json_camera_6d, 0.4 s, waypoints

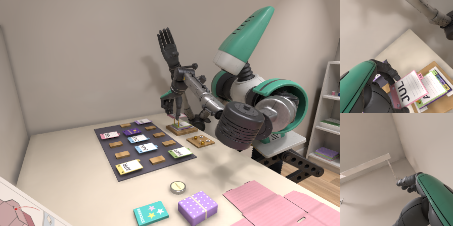R 1 -318 887, -15 -9 -98, -26 -96 13, 96, tips 15 -12 123, 21 106 124, 4 106 125, -13 107 122, -28 104 102. L 16 8 899, -2 95 32, 46 29 -84, 53, tips 15 -12 124, 24 -80 126, 6 -80 125, -10 -41 61, -22 -41 55. Base. Camera 362, -1 -95 -31
{"right": {"position": [0.001, -0.318, 0.887], "rotation": [0.953, -0.278, -0.122, -0.263, -0.956, 0.130], "gripper": 0.096, "thumb": [0.015, -0.012, 0.123], "index": [0.021, 0.106, 0.124], "middle": [0.004, 0.106, 0.125], "ring": [-0.013, 0.107, 0.122], "little": [-0.028, 0.104, 0.102]}, "left": {"position": [0.016, 0.008, 0.899], "rotation": [0.886, -0.133, 0.445, 0.464, 0.290, -0.837], "gripper": 0.053, "thumb": [0.015, -0.012, 0.124], "index": [0.024, -0.080, 0.126], "middle": [0.006, -0.080, 0.125], "ring": [-0.010, -0.041, 0.061], "little": [-0.022, -0.041, 0.055]}, "base": [0.000, 0.000, 0.000]}

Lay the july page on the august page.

{"right": {"position": [0.000, -0.318, 0.887], "rotation": [0.952, -0.279, -0.123, -0.263, -0.956, 0.130], "gripper": 0.096, "thumb": [0.015, -0.012, 0.123], "index": [0.021, 0.106, 0.124], "middle": [0.004, 0.106, 0.125], "ring": [-0.013, 0.107, 0.122], "little": [-0.028, 0.104, 0.102]}, "left": {"position": [0.038, 0.016, 0.917], "rotation": [0.888, -0.137, 0.440, 0.460, 0.291, -0.839], "gripper": 0.038, "thumb": [0.015, -0.016, 0.124], "index": [0.024, -0.078, 0.125], "middle": [0.006, -0.078, 0.124], "ring": [-0.010, -0.041, 0.061], "little": [-0.021, -0.040, 0.055]}, "base": [0.000, 0.000, 0.000]}
